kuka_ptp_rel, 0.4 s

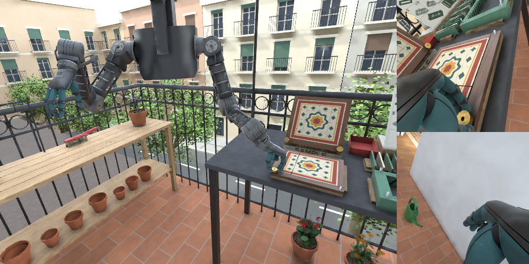R joints 33 26 -14 116 25 -104 23, 557 -244 375, 0 0 -100, 100 0 0, 96, tips 15 -12 123, 21 106 124, 4 106 125, -13 107 122. L joints 5 14 11 85 -24 -94 90, 426 517 41, -1 0 -100, 25 -97 0, 18, tips 16 -29 124, 24 -61 125, 6 -64 126, -10 -41 61. Torso joints 487. Base. Camera 1209 273 533, -93 -10 -36, -8 99 -6

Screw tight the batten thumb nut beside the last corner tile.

R: PTP_REL {A1 0.11, A2 -0.02, A3 -0.01, A4 -0.11, A5 0.00, A6 0.03, A7 -0.04}
L: PTP_REL {A1 -17.64, A2 15.00, A3 -2.46, A4 11.59, A5 24.36, A6 28.87, A7 -32.89}
L: GRIP(3.1)
L: SET_index({index_x 0.0, index_y -0.2, index_z -1.0})
L: SET_middle({middle_x 0.7, middle_y 0.8, middle_z -1.1})
L: SET_ring({ring_x 0.0, ring_y -1.0, ring_z -2.9})
